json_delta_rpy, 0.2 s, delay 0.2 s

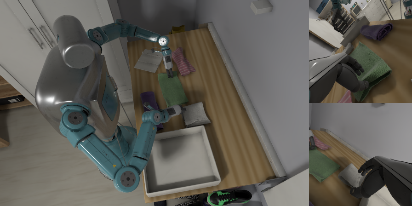R 470 -68 932, 7 31 -95, 93 32 17, 51, tips 15 14 124, 21 79 125, 4 80 125. L 455 310 815, 6 -5 -100, -20 98 -6, 29, tips 15 -25 124, 21 -69 125, 4 -69 126. Base. Camera 458 -627 1915, -8 54 -84, 99 -1 -11

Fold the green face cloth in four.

{"right": {"grip": 0.52}, "left": {"position": {"x": -0.7, "y": 1.7, "z": 1.3}, "rotation": {"roll": 1.3, "pitch": 0.6, "yaw": 0.0}, "grip": 0.40, "thumb": {"thumb_x": 0.9, "thumb_y": 2.0, "thumb_z": 0.0}, "index": {"index_x": 0.0, "index_y": -1.4, "index_z": 0.1}, "middle": {"middle_x": 0.0, "middle_y": -1.3, "middle_z": 0.1}}}
